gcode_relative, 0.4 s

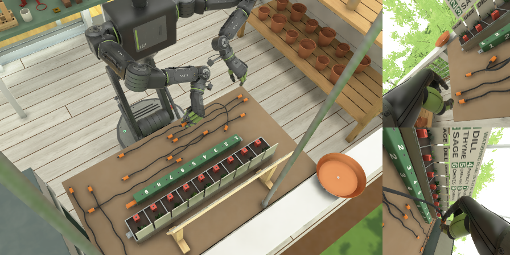R 500 -69 1009, 1 -79 -61, 100 0 2, 2, tips 15 34 124, 17 57 126, 6 45 62, -10 43 56, -22 42 51. L 398 306 940, 7 15 -99, -96 -26 -11, 15, tips 15 -26 124, 15 -67 125, 7 -44 74, -10 -40 66, -21 -39 60. Base. Camera 1137 -503 2206, -43 31 -85, 55 83 3

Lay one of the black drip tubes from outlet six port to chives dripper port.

T1 G91 G1 X-7.1 Y-58.1 Z-73.1 A0.0 B0.0 C0.0 S0.0
T1 M100 (index) -0.4 -1.1 -1.1
T2 G91 G1 X-0.2 Y0.4 Z0.0 A0.0 B0.0 C0.0 S14.5
